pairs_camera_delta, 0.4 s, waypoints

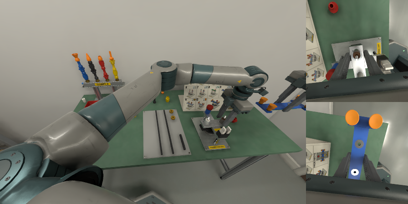R 658 21 540, 0 74 67, 7 67 -74, 37. L 380 98 579, 0 74 67, 8 67 -74, 45. Base. Head 26 42. Camera 579, 0 -74 -67

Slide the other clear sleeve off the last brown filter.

R: position x=-1 y=-1 z=-1 rotation rx=+0.0 ry=+0.1 rz=-0.1 grip=-12 | L: position x=+5 y=-1 z=+0 rotation rx=+0.3 ry=+0.3 rz=-0.3 | base forward=+0 left=+0 turn_left=+0.0
